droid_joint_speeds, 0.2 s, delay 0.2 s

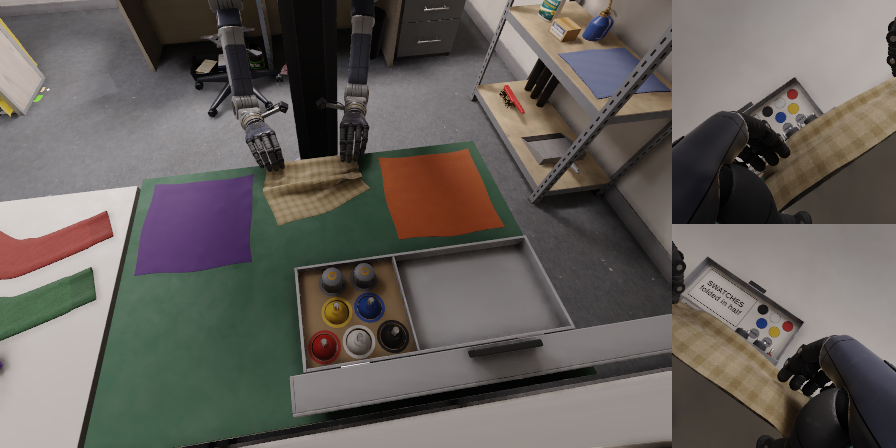R joints -3 -42 1 83 -18 52 12, 296 -133 -6, 78 23 -59, 56 16 81, 55, tips 15 12 124, 21 82 126, 4 82 125, -12 82 122, -28 85 110. L joints 13 -42 -18 80 -16 50 -2, 296 49 -6, 79 -19 -59, -57 14 -81, 55, tips 15 -12 124, 21 -82 125, 4 -82 125, -12 -83 121, -27 -84 109. Torso joints 597. Base. Camera 904 -60 638, -53 7 -84, 14 99 -1

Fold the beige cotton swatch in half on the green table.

[-0.01, -0.05, 0.02, 0.10, 0.00, -0.01, 0.01, 0.43, 0.000, 0.000, 0.000, 0.000, 0.000, 0.000, 0.000, 0.000, 0.000, 0.000, 0.000, 0.000, 0.000, 0.000, 0.000, -0.02, -0.07, 0.00, 0.12, -0.01, -0.06, 0.00, 0.43, 0.000, 0.000, 0.000, 0.000, 0.000, 0.000, 0.000, 0.000, 0.000, 0.000, 0.000, 0.000, 0.000, 0.000, 0.000, 0.000, 0.000, 0.000, 0.00]
